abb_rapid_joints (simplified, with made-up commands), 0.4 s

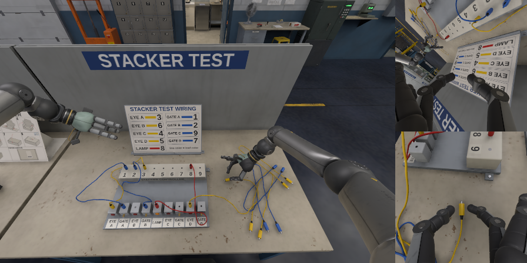R joints 56 33 -72 53 -73 17 90, 544 -173 57, -17 60 -78, 97 23 -4, 24, tips 0 -22 145, 23 103 129, 0 20 147, -23 102 130. L joints 78 63 -78 69 -69 40 -22, 615 365 314, 22 -72 -65, 61 62 -49, 23, tips 0 21 145, 23 -102 129, 0 -19 147, -23 -99 133. Torso joints 921. Base. Head 0 45. Camera 138 1 789, 70 0 -71, 0 -100 0
T_ROB_R: MoveAbsJ [55.9,33.0,-71.9,53.4,-72.9,17.3,89.8], v10, fine, tool0;
T_ROB_R: g_MoveTo 23.7;
T_ROB_R: Set_thumb [0.0,-21.6,144.8];
T_ROB_R: Set_index [23.0,102.6,129.1];
T_ROB_R: Set_middle [0.0,19.7,146.6];
T_ROB_R: Set_ring [-23.0,102.1,129.5];
T_ROB_L: MoveAbsJ [78.4,63.5,-77.8,68.5,-68.8,39.8,-22.0], v10, fine, tool0;
T_ROB_L: g_MoveTo 22.8;
T_ROB_L: Set_thumb [0.0,21.1,144.8];
T_ROB_L: Set_index [23.0,-102.4,129.1];
T_ROB_L: Set_middle [0.0,-19.4,146.6];
T_ROB_L: Set_ring [-23.0,-98.6,132.7];
Set_torso [920.5];
Set_base [0.0,0.0,0.0];
Set_head [0.0,45.0];

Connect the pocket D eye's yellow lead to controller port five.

T_ROB_R: MoveAbsJ [54.1,32.6,-71.7,51.3,-70.8,17.4,89.4], v50, fine, tool0;
T_ROB_R: g_MoveTo 23.5;
T_ROB_R: Set_thumb [0.0,-21.3,144.7];
T_ROB_R: Set_index [23.0,102.5,129.2];
T_ROB_R: Set_middle [0.0,20.0,146.8];
T_ROB_R: Set_ring [-23.0,103.0,128.8];
T_ROB_L: g_MoveTo 22.9;
T_ROB_L: Set_thumb [0.0,21.0,144.7];
T_ROB_L: Set_index [23.0,-102.2,129.4];
T_ROB_L: Set_middle [0.0,-19.5,146.6];
T_ROB_L: Set_ring [-23.0,-102.0,129.3];
Set_base [0.0,-0.1,0.0];
